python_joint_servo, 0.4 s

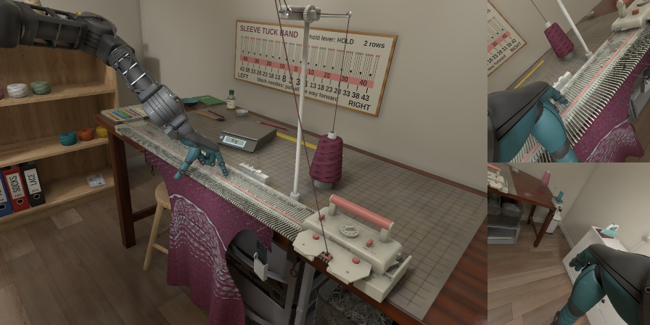R joints -19 48 54 122 67 -93 -4, 369 -543 1006, 0 0 -100, 100 0 0, 96, tips 15 -12 123, 21 106 124, 4 106 125, -13 107 122. L joints 70 73 -97 114 32 -62 90, 506 374 799, 1 0 -100, -89 -46 -1, 89, tips 13 31 114, 21 -106 124, 5 -40 64, -10 -38 59. Torso joints 464. Base. Camera 642 -410 1224, -3 90 -43, 100 6 6
right.servo_j([-0.339, 0.839, 0.941, 2.126, 1.162, -1.632, -0.067])
right.gripper.move(0.096)
right.move_thumb(0.015, -0.012, 0.123)
right.move_index(0.021, 0.106, 0.124)
right.move_middle(0.004, 0.106, 0.125)
right.move_ring(-0.013, 0.107, 0.122)
left.servo_j([1.213, 1.272, -1.693, 1.997, 0.556, -1.087, 1.571])
left.gripper.move(0.089)
left.move_thumb(0.013, 0.031, 0.114)
left.move_index(0.021, -0.106, 0.124)
left.move_middle(0.005, -0.040, 0.064)
left.move_ring(-0.010, -0.038, 0.059)
torso.move(0.464)
base.move(0.000, 0.000, 0.000)

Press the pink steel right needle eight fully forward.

right.servo_j([-0.339, 0.839, 0.941, 2.126, 1.162, -1.632, -0.066])
left.servo_j([1.223, 1.290, -1.675, 2.056, 0.575, -1.137, 1.569])
left.gripper.move(0.088)
left.move_middle(0.005, -0.039, 0.065)
